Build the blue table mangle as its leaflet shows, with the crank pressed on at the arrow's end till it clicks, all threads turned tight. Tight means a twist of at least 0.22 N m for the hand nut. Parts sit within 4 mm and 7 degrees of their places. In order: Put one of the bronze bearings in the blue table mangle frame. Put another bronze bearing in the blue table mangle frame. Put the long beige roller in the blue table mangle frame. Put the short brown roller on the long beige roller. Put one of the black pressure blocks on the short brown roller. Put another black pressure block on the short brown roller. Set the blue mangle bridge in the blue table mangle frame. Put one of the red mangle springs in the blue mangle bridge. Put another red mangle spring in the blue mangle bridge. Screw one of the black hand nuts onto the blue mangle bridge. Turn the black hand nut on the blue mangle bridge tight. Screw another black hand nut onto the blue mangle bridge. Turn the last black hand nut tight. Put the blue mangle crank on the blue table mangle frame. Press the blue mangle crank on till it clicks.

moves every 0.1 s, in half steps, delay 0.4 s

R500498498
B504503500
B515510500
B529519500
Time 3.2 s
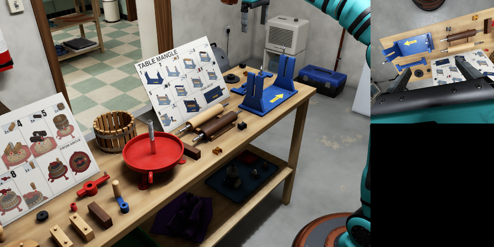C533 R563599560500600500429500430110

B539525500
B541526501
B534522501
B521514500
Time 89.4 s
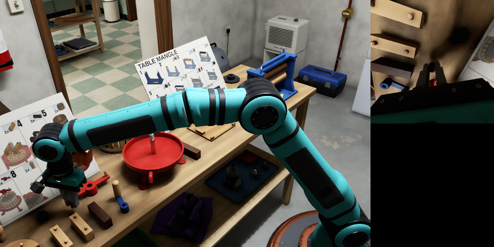C533 R409683424500600500404500527015

R646432547500512500500
R660454552500512500500
R666468554500512500500
R670472556500510498500
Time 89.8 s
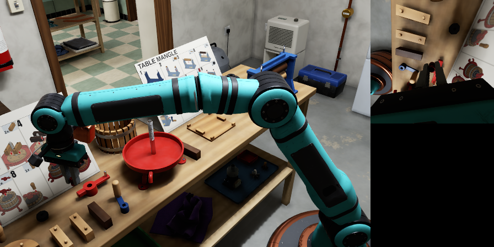C533 R415661426500600500405500530015

R670474556502510498500
R670474558502510498500
R668474560502510500500
R668472564500510500500
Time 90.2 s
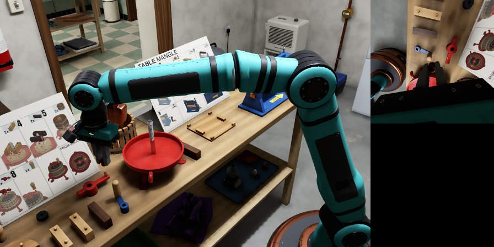C533 R440652434499600499407499537015

R666472570500512498500
R661472576500512498500
R657474582502512498500
R653472590502510498500
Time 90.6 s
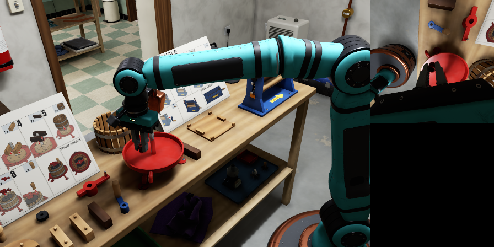C533 R467649444499600500409499542015

R648472598502510498500
R644470605502510498500
R640472611502512500500
R634470619502512500500
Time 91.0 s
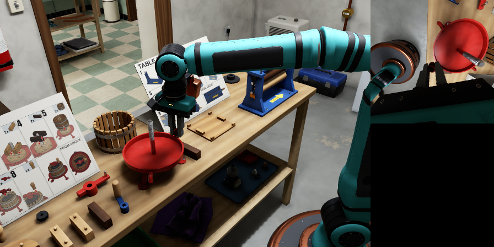C533 R493645456499600499412500548015

R625470625502512500500
R619472633502510498500
R613472638502510498500
R607472644502512498500
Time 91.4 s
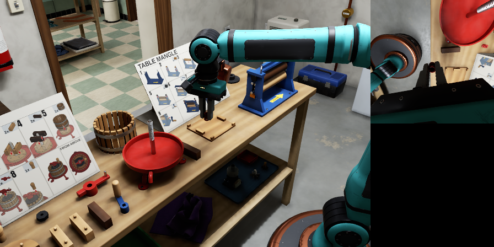C533 R516641473499600499415500553015

R603472648502512498500
R596472652502512498500
R594472654502510498500
R592472654502510498500
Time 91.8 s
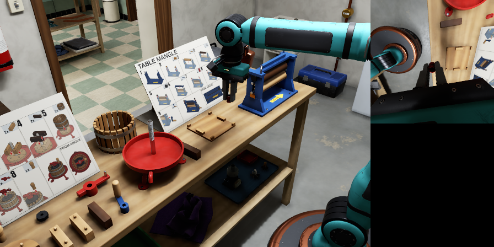C533 R535636493499600499419500558015

R592472656502510498500
R590474653502510498500
R587480647502510498500
R577492633502510498500
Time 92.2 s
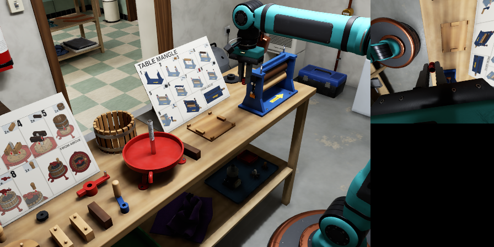C533 R551632517499600499423500563015

R560508602502508498500
R541518570502506498500
R523522539
R509516516
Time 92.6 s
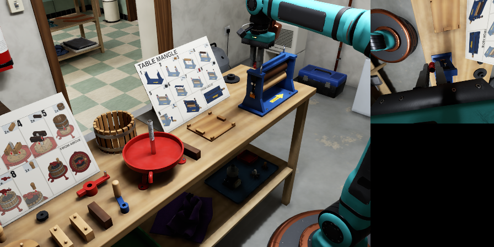C533 R565628542499600499426500568015

hold
hold
R500500500
hold
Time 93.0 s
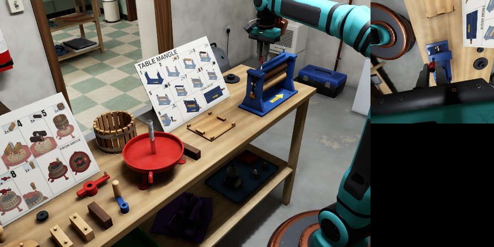C533 R573631556499600499429500571015

hold
hold
hold
hold
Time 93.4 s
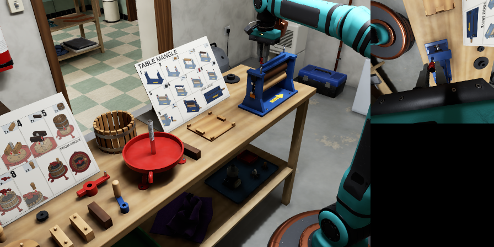C533 R573632557500600500429500571015

hold
R500498496
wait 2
R500500496502500500500
R498502496502500498500
R498506496
R498508498502500498500
R500510498
R502510498
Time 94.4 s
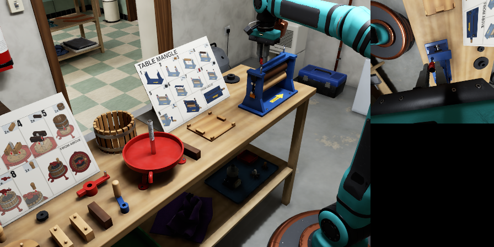C533 R573632557500600500429500571015

R502508498
hold
hold
hold
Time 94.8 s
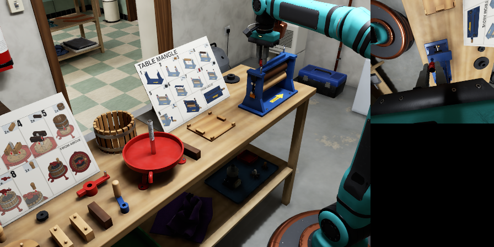C533 R573634557501600501429500571015

hold
R500506498
R500516498
R500530498
R500538498
R500534496
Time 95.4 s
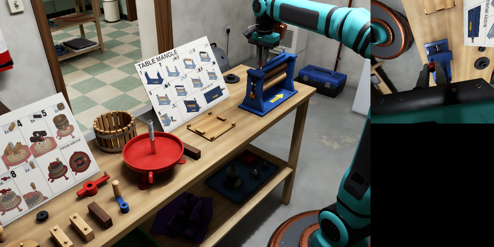C533 R573635557501600501429500571015

R500524496
R500512496
hold
hold
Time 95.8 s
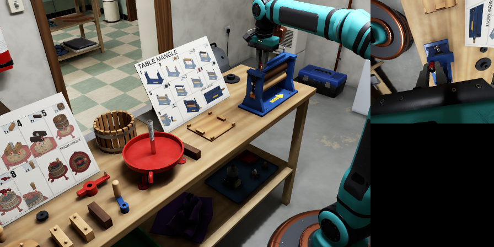C533 R573639557501600501429500571015

hold
R500498498500500500512
hold
hold
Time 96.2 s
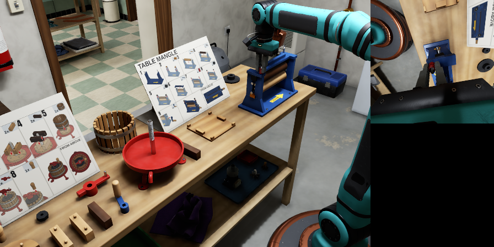C533 R573643557501600501429500571015

hold
hold
hold
R494486492500502500500
